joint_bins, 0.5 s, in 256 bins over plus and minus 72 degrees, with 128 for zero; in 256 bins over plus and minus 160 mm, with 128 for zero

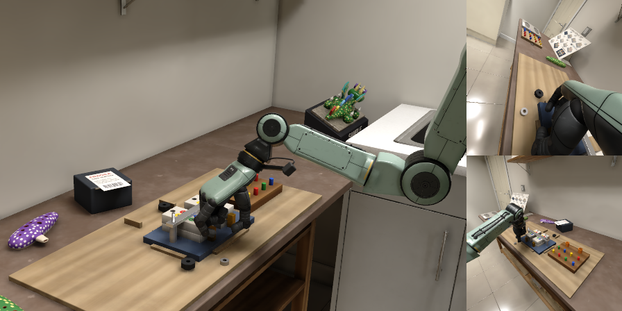R joints -32 9 97 25 -79 -43, 464 355 860, 1 0 -100, 24 97 0, 22, tips 22 27 129, 23 85 131, 7 52 89, -14 48 80. Torso joints 713. Base. Camera -459 1140 1477, 71 -62 -33, -64 -76 5

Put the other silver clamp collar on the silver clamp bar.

120 126 122 128 136 126 50 128 128 128 128 128 128 128 128 128 128 128 128 128 128 128 128
